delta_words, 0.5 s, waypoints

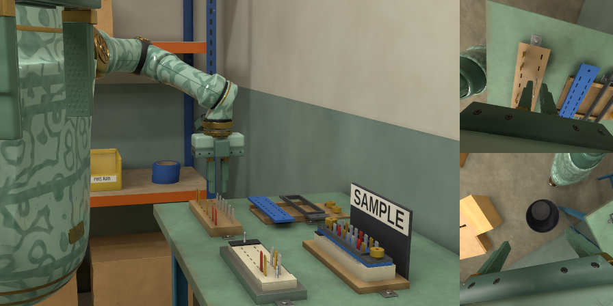R -130 47 418, 0 100 0, 14 0 99, 110. L -26 318 1287, 0 100 0, 97 0 26, 16. Base. Camera 384, 0 18 98, 100 -1 0

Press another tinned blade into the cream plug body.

R right 0 L down 16 away 1 tipaway 0 B500500500
